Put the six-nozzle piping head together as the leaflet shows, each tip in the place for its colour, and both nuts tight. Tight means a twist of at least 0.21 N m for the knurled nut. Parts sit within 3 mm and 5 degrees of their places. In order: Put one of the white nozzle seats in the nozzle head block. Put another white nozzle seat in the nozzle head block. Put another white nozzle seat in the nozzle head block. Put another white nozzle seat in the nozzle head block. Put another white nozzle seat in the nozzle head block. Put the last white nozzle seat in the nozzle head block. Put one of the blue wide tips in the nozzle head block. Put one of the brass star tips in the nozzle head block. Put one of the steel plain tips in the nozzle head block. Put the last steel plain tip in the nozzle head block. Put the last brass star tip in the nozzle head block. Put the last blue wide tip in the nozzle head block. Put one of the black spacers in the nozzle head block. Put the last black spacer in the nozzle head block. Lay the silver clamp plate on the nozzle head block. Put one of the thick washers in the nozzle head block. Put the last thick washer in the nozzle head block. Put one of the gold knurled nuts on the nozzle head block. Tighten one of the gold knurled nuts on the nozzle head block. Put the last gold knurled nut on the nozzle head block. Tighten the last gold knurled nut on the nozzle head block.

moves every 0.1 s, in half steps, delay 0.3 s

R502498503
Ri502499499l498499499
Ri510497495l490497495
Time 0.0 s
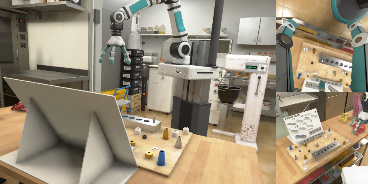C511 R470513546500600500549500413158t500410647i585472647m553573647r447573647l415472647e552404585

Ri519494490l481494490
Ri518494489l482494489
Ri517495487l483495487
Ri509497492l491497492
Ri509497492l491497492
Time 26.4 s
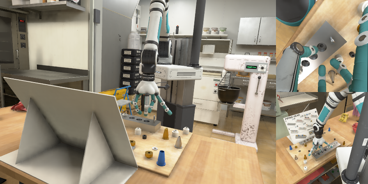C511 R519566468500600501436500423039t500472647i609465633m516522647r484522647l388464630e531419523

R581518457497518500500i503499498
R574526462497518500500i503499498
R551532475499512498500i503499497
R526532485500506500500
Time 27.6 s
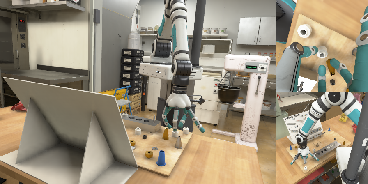C511 R550575451500600500419500442039t500472647i611464631m516522647r484522647l387463629e546430510

R498520501t500502500i501500499m499499500r501498500
R500514503t500505500m497496500r503495500
R500508503t500505500
R501504502t500505500i502499498m497496500r504495500
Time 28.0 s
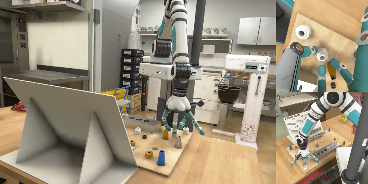C511 R550579451500600500419500442039t500472647i611464630m516522647r484522647l387463629e546432508

Rt500505500m497496500r504495500
Rt500505500m497496500r504495500
R500498503t500500499m497496500r501499499
Rt500504498m498498498r503496497
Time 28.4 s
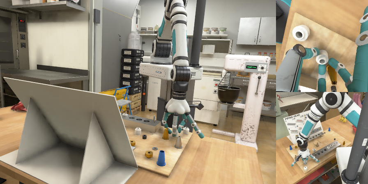C511 R550582451500600500419500442029t500478647i610464632m513518647r487518647l387463629e546434507

Rt500508496i499500501m496495497r505493496l504501504
Rt500513494i496502504m495493495r507491495l506502505
R500494503i493503506r507491494l506502505
R498478504i492503506m494492495r506490494l506502505
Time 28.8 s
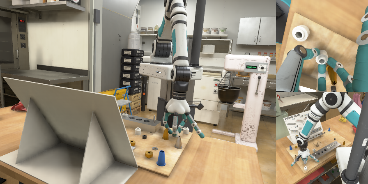C511 R550582451500600500419500442024t500479647i611464630m512516647r488516647l387463629e546434507

R492460506500496500500i493502505l506502505
R479444516500490500500i494502504l506502505
R462436526500484500500i493502504l506502504
R448436534500478500500i493502504l505502503
